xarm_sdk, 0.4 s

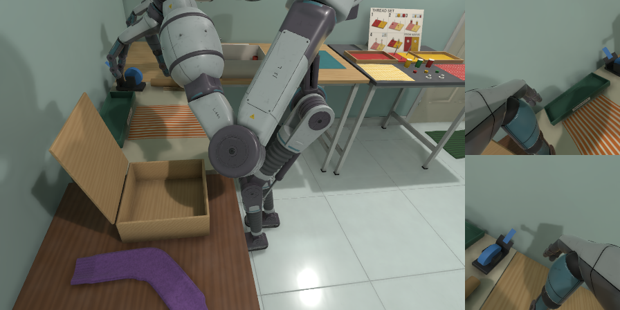R 598 -486 986, 0 0 -100, 100 0 0, 119, tips 21 -14 152, 30 130 154, 6 130 155. L 500 99 1045, 0 0 -100, -100 0 0, 119, tips 21 14 152, 30 -130 154, 6 -130 154. Base. Camera 300 907 1384, -9 -76 -64, -100 7 6
right.set_servo_cartesian([598.5, -485.7, 985.6, -180.0, 0.0, 90.0])
right.set_gripper_position(850)
right.move_thumb(21.3, -13.5, 151.9)
right.move_index(30.0, 129.6, 153.6)
right.move_middle(5.7, 130.3, 154.5)
left.set_servo_cartesian([499.6, 99.5, 1045.2, 180.0, 0.0, -90.1])
left.set_gripper_position(850)
left.move_thumb(21.4, 13.5, 151.9)
left.move_index(29.9, -129.6, 153.6)
left.move_middle(5.8, -130.1, 154.5)
base.move(0.0, 0.0, 0.0)

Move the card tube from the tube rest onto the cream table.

right.set_servo_cartesian([598.2, -485.7, 986.3, -180.1, 0.0, 90.0])
right.move_index(30.0, 129.5, 153.6)
right.move_middle(5.7, 130.2, 154.5)
left.set_servo_cartesian([499.2, 99.5, 1045.7, 180.1, -0.1, -90.1])
base.move(-108.7, 29.4, 1.2)
